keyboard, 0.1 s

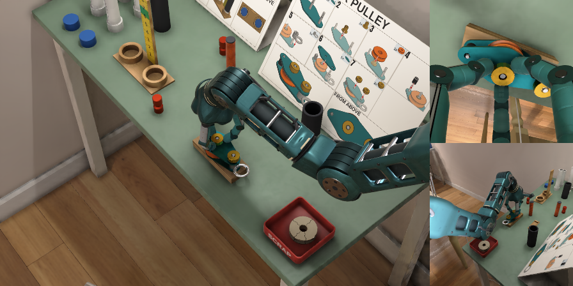R -34 1249 962, 0 100 0, 50 0 -86, 25, tips 0 -19 152, 19 11 153, -18 11 153. Base. Camera 1316, -2 80 60, 100 3 0

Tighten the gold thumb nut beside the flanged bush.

> q1 x18 thumb 0 4 -2 index -4 -3 -3 middle 5 -3 -3
